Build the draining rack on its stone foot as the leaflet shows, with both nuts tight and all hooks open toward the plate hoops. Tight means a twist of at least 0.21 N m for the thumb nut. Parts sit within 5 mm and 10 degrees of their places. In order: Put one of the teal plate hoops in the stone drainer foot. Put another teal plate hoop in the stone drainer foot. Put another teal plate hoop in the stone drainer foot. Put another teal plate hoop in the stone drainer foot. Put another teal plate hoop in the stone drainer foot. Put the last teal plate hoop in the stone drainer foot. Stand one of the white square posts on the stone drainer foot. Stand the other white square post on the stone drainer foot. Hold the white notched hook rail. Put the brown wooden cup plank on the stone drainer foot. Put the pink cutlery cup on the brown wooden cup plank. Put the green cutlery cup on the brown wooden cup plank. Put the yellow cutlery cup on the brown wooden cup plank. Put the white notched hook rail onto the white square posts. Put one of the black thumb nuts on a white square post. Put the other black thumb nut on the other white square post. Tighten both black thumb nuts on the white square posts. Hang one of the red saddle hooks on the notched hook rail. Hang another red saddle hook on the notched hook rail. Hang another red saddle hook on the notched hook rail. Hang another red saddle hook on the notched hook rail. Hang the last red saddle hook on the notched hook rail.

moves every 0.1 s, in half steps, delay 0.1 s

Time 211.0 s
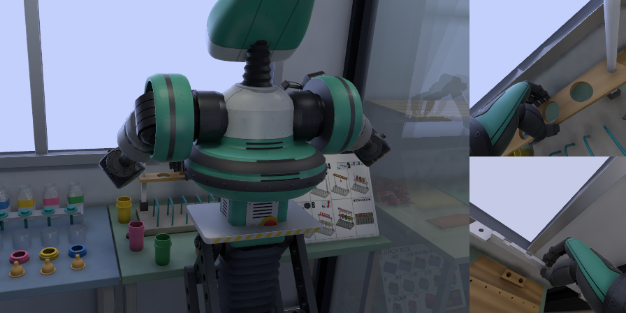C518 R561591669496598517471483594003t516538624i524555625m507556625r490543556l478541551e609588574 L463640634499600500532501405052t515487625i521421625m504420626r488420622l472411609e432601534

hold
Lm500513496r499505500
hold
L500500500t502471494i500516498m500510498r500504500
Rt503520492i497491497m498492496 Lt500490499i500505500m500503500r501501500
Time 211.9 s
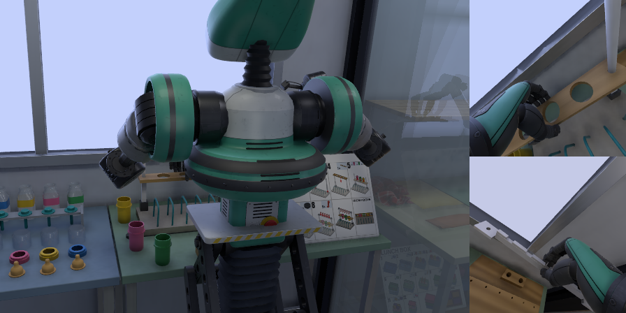C518 R561591669496598517471483594003t516538624i523556626m505555624r490543556l478541551e609588574 L462640634499600501532501405056t516490625i521419626m504419625r488419622l472411609e432601534

Lt500506500i500495500m500495500r500495500l500494498
Lt500509500i500490500m500490500r500490500l500493497
Ll500492497
Lt500503500i500496500m500496500
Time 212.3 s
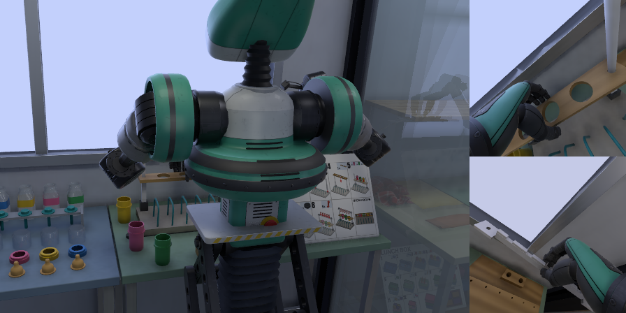C518 R561591669496598517471483594003t516538624i523556626m505555624r490543556l478541551e609588574 L463641634499600500532501405067t515495625i521413626m504413626r488413622l473406608e432602534

Ll499496498
Rt502520492i499489496 Ll499499500
Lt500499500l499500500
Ll500501500
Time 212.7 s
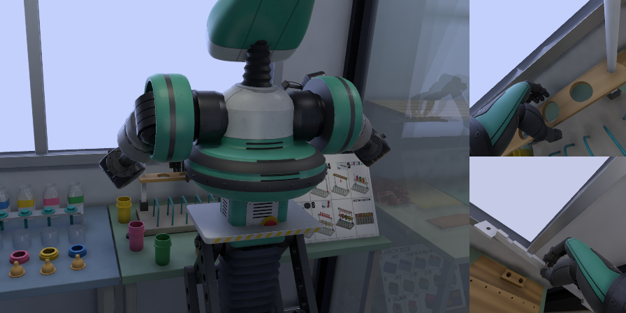C518 R561591669496598517471483594003t516538624i523556626m505555624r490543556l478541551e609588574 L463641634499600500532501405075t515498625i521409626m504409626r488408622l473404607e432602534

Ll500503501
L501498498
L501492498l500503502
L498484499
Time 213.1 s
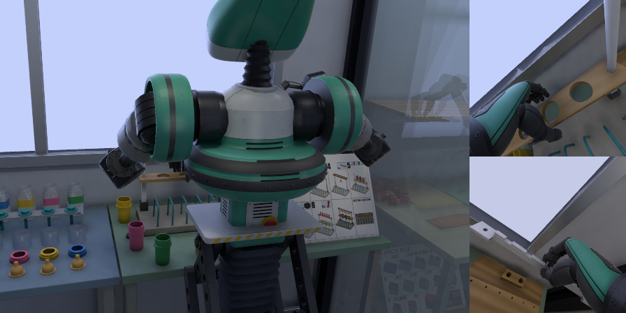C518 R561591669496598517471483594003t516538624i524556626m505556624r490543556l478541551e609588574 L463640634499600500532501405074t515498625i521409626m504409626r488408622l472406607e432601534

L498470499l500501501
L500460500l500499500
L500454500498500499500
L501454498
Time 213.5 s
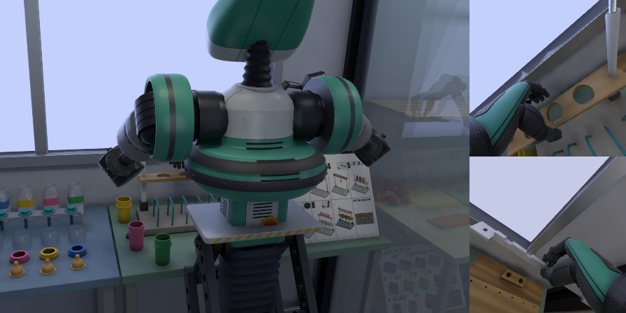C518 R561591669496598517471483594003t516538624i524556626m505556624r490543556l478541551e609588574 L462635634499600501532501405074t515498625i521409626m504409626r488408622l472408608e431600535

L500462500
Rt501520492i497489496m500493497 L500476500
L500488500
hold
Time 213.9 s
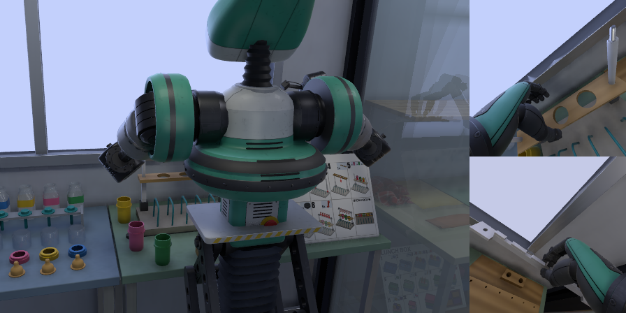C518 R561591669496598517471483594003t516538624i524556626m506556624r490543556l478541551e609588574 L463627634500600500532500405074t515498625i521409626m504409626r488408622l472407608e431598537

hold
hold
Lt500502500i500498500m500499500r500502500
Lt500506500i501493500m501495500r500518496l501508502
Lt500511499i502489499m502490500r501542480l504533500
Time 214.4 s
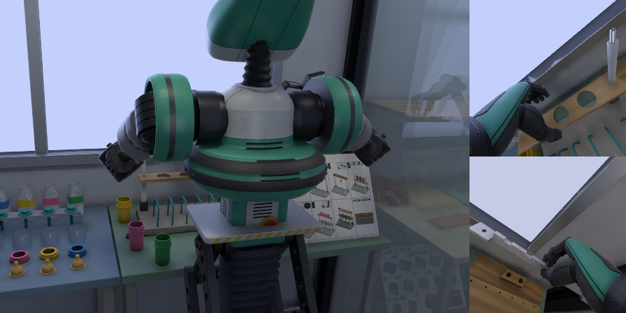C518 R561591669496598517471483594003t515538624i523556626m506556625r490543556l478541551e609588574 L463627634499600500532500405076t515499625i521407626m504408626r488410622l472407608e431598537

Lt500512499i502489499m502487500r502547457l507552479
Lm502490500r502530454l505542455
Lr501508470l502519457
Lr501501489l500501476
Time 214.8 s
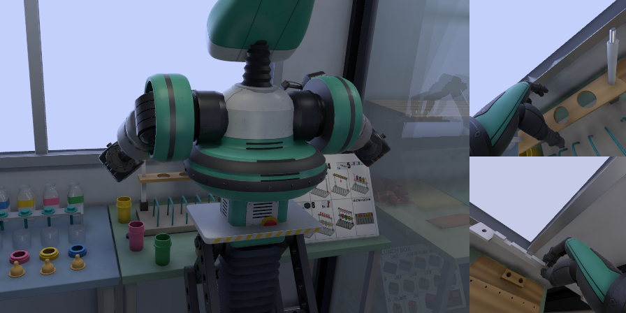C518 R561591669496598517471483594003t515538624i523556626m506556625r490543556l478541551e609588574 L463627634499600500532500405096t515512623i523395624m506394626r490460572l479463569e431598537

Ll500499494
Lr500500498l501500498
L497500495500502500500t500491501i500508501m500504499r500499497l500499497
L494502484500506500500t500485501i500513501m500510499r500499497
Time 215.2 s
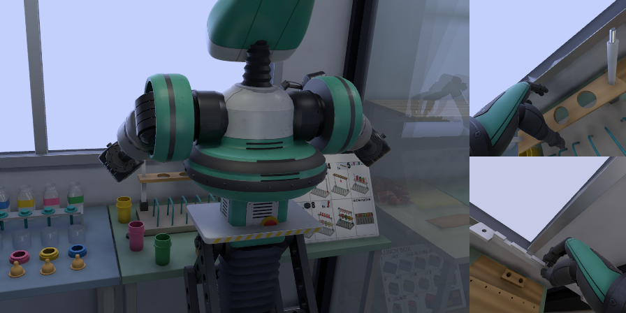C518 R561591669496598517471483594003t515538624i523556626m506556625r490543556l478541551e609588574 L463627634499600500532500405096t515512623i523395624m507394626r490460569l479462562e431598537

L486504467502514501500t500485501i500514501m500512500
L473510445502524501500t499494500i500504500m500513500
L464516424500532500500t499496500i500504500m500506500e429508427
L458518408500538500500m500504500
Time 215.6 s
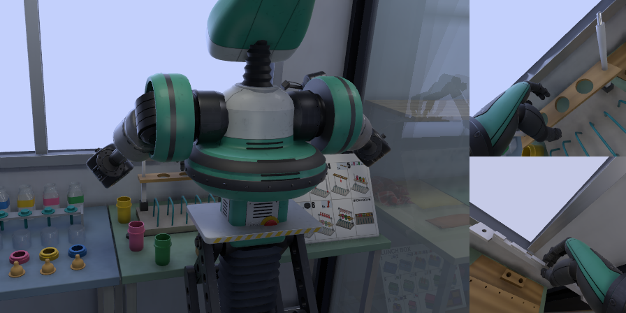C518 R561591669496598517471483594003t515538624i523556626m506556625r490543556l478541551e609588574 L458629623499600501516501401072t515496624i523409626m506410625r490460566l478461560e420600526

L454520401500542500500t500494500i500501500m500501500r500500499
L455522399500544500500t500499500i500501500m500502500r499500500
L455522397500544500500t500501500
L455522397500544500500
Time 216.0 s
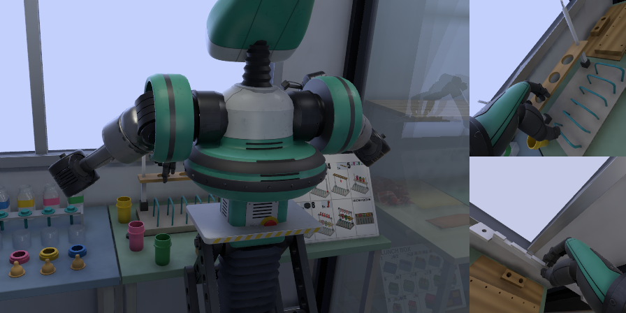C518 R561591669496598517471483594003t515538624i523556626m506556625r490543556l478541551e609588574 L449634601498600501485501401067t515493624i523411626m506411625r490460566l478461560e405597503

L455522399500544500500
L455524399498544499500r501500500
L455524399498544499500
L456524401501542498500
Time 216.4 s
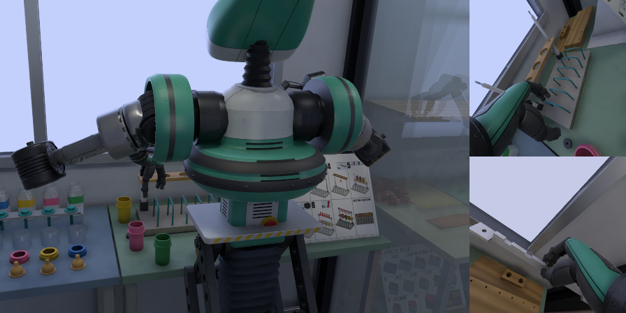C518 R561591669496598517471483594003t515538624i523556626m506556625r490543556l478541551e609588574 L441638582498600502458501409068t515495624i523411626m506412625r490460566l478461560e397586486

L461526413501538498500
L471532432498528499500
L479538455498520499500
L488540476
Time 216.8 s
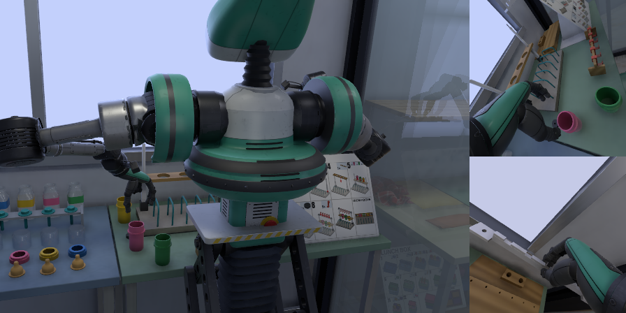C518 R561591668496598517471483594003t515538624i523556626m506556625r490543556l478541551e609588574 L434644565499600502437501422068t515495624i523411626m506412625r490460566l478461560e393569473

L494536490500504500500
Rt501519492 L499526496
L499514498
hold
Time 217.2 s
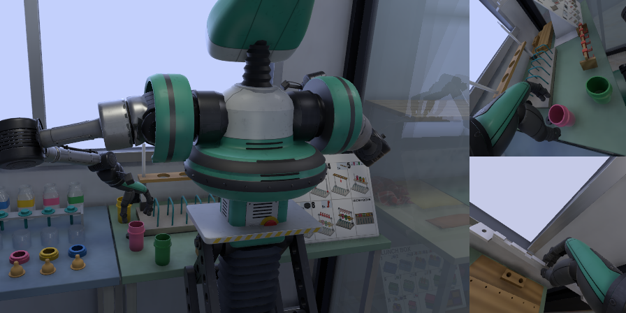C518 R561591669496598517471483594003t515538624i523555626m506556625r490543556l478541551e609588574 L433651563499600502435501424068t515495624i523411626m506412625r490460566l478461560e393570472

L500500500
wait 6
L500500500
L500502500
L500506500498500499500
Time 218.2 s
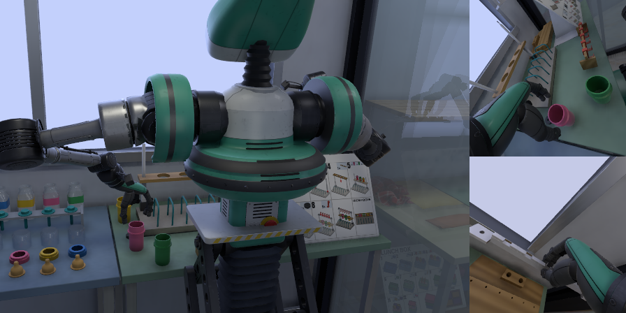C518 R561591669496598517471483594003t515538624i523555626m506556625r490543556l478541551e609588574 L433651563499600502435501424068t515495624i523411626m506412625r490460566l478461560e393570472

L500512500t500498500i500503500m500503500
L500522500t501495500i500501500m500502500
L498528499t500499500m500501500
L500528500t500499500i500501500
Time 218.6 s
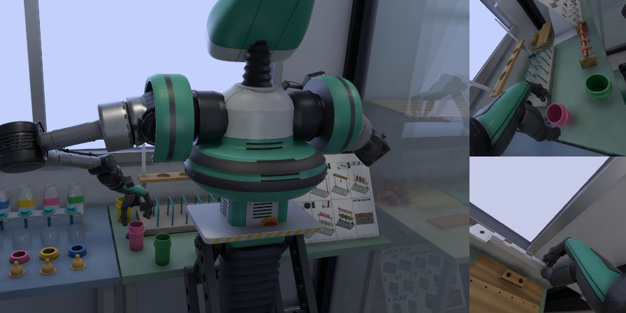C518 R561591669496598517471483594003t515538624i523555626m506556625r490543556l478541551e609588574 L433654563499600501435500424064t515493624i523413626m506414625r490460566l478461560e393573473

L500524500m500501500
L500516500
L500508500
L500504500
